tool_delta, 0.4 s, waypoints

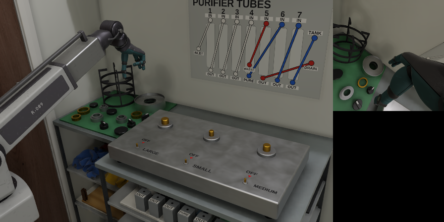R -172 468 1367, 0 100 0, 56 0 83, 93, tips 15 -10 122, 23 103 119, 6 105 123, -9 32 80, -20 33 75. Base. Camera 706, -3 44 90, 100 7 0

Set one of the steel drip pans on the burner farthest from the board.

R513512530496500509485t500512500i500489503m500488500r500500499l502499497 B500500500
